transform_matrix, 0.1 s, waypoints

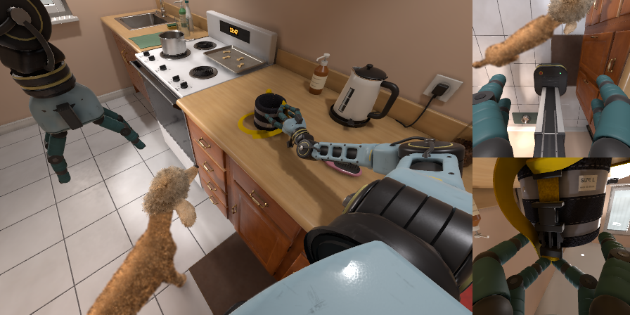R 528 -608 301, 92 -39 3, 39 92 6, 86, tips 19 -34 131, 19 68 130, -19 9 131, -19 -9 131. L 471 0 494, 0 0 -100, 0 -100 0, 112, tips 19 66 131, 19 -66 131, -19 -66 131, -19 66 131. Camera 110 -43 767, 53 -41 -74, -61 -79 0
right matrix: 0.055 0.387 0.921 0.528 0.046 0.920 -0.389 -0.608 -0.997 0.064 0.032 0.301; gripper: 0.086; thumb: 0.019 -0.034 0.131; index: 0.019 0.068 0.130; middle: -0.019 0.009 0.131; ring: -0.019 -0.009 0.131
left matrix: 1.000 0.002 0.004 0.471 0.002 -1.000 -0.003 0.000 0.004 0.003 -1.000 0.494; gripper: 0.112; thumb: 0.019 0.066 0.131; index: 0.019 -0.066 0.131; middle: -0.019 -0.066 0.131; ring: -0.019 0.066 0.131

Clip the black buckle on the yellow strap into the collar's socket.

right matrix: 0.045 0.388 0.921 0.528 0.049 0.920 -0.390 -0.607 -0.998 0.062 0.022 0.303; gripper: 0.085; middle: -0.019 -0.005 0.125; ring: -0.019 0.006 0.124
left matrix: 1.000 0.003 0.003 0.472 0.003 -1.000 -0.001 -0.001 0.003 0.001 -1.000 0.494
